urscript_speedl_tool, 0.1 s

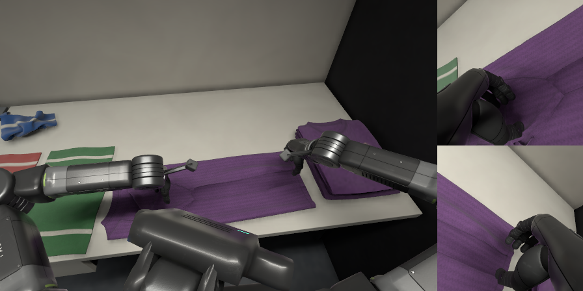R 238 618 465, 1 100 0, -13 0 99, 42, tips 15 18 124, 21 75 125, 4 75 125, -13 76 121, -28 78 109. L -164 644 375, 5 98 -17, 29 -18 -94, 37, tips 15 -21 124, 21 -73 126, 4 -73 125, -12 -73 122, -27 -75 109. Base. Camera 1525, 0 75 67, 100 0 0

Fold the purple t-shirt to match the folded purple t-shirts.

speedl(in_tool([0.000, 0.000, 0.000, 0.00, 0.00, 0.00]), a=5) # right
rq_move(142) # right
set_thumb([0.000, 0.000, 0.000]) # right
set_index([0.000, 0.000, 0.000]) # right
set_middle([0.000, 0.000, 0.000]) # right
set_ring([0.000, 0.000, 0.000]) # right
set_little([0.000, 0.000, 0.000]) # right
speedl(in_tool([0.000, 0.000, 0.000, 0.00, 0.00, 0.00]), a=5) # left
rq_move(155) # left
set_thumb([0.000, 0.000, 0.000]) # left
set_index([0.000, 0.000, 0.000]) # left
set_middle([0.000, 0.000, 0.000]) # left
set_ring([0.000, 0.000, 0.000]) # left
set_little([0.000, 0.000, 0.000]) # left
set_base([0.000, 0.003, -0.07])
